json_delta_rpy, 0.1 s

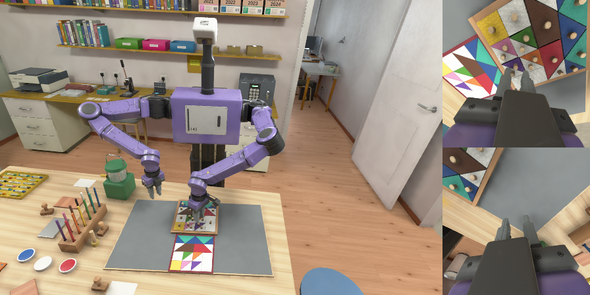R 293 -235 116, 0 0 -100, 72 -69 0, 28. L 393 -13 78, 0 -1 -100, -81 58 0, 23. Base. Camera 1161 67 907, -86 1 -51, -1 100 4

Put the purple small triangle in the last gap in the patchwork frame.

{"right": {"grip": 0.72}, "left": {"position": {"x": -5.0, "y": 9.9, "z": 3.2}, "grip": 0.67}}
